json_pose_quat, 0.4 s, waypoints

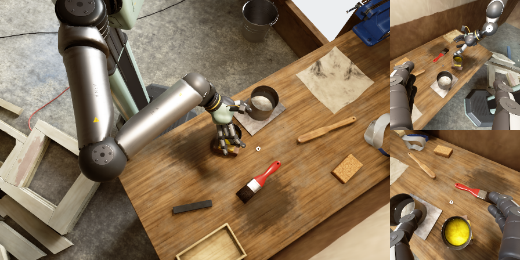R 527 -288 241, 69 -7 -72, -11 -99 0, 111, tips 0 -65 145, 23 63 147, 0 64 147, -23 102 129. L 570 80 509, -7 -81 -58, -100 6 4, 126, tips 0 76 145, 23 -74 147, 0 -74 147, -23 -74 147. Camera 461 -633 1106, -9 32 -94, 97 24 -1
{"right": {"position": [0.527, -0.288, 0.241], "rotation": [0.019, 0.925, -0.053, 0.375], "gripper": 0.111, "thumb": [0.000, -0.065, 0.145], "index": [0.023, 0.063, 0.147], "middle": [0.000, 0.064, 0.147], "ring": [-0.023, 0.102, 0.129]}, "left": {"position": [0.570, 0.080, 0.509], "rotation": [0.345, 0.618, -0.640, 0.300], "gripper": 0.126, "thumb": [0.000, 0.076, 0.145], "index": [0.023, -0.074, 0.147], "middle": [0.000, -0.074, 0.147], "ring": [-0.023, -0.074, 0.147]}}

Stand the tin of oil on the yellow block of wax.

{"done": true}
